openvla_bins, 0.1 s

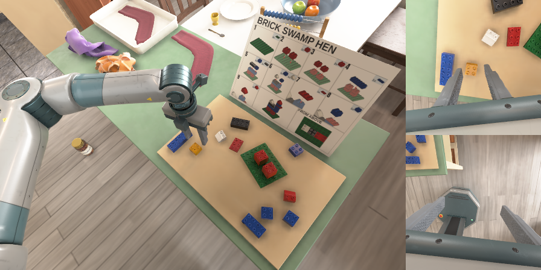R 209 368 227, 14 48 86, 56 68 -47, 128. L -21 9 724, 15 48 87, 89 32 -33, 50. Camera 1532, -15 -48 -86

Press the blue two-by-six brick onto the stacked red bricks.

128 128 128 128 128 128 255 116 127 134 130 135 139 99
